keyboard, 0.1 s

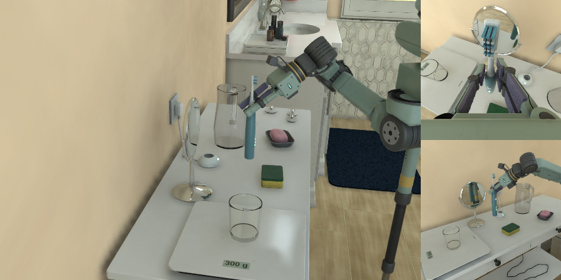R 113 450 1265, -78 60 -17, -22 -1 98, 22. Camera 705, 0 40 92, 100 -1 0

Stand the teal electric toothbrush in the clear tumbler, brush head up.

> a2 r5 s23 q1 x13
